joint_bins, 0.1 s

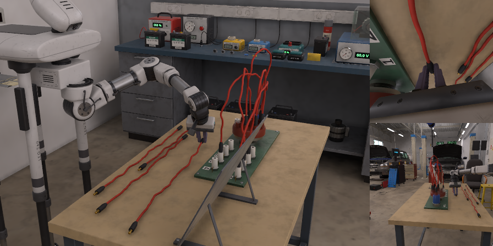R joints -62 109 97 102 90 100 41, 716 192 858, -9 44 -89, -98 -20 0, 14. Torso joints 519. Base. Camera 1331 -1377 1566, -38 86 -35, 91 41 0

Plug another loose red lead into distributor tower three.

123 126 122 122 122 125 131 0 128 128 128 128
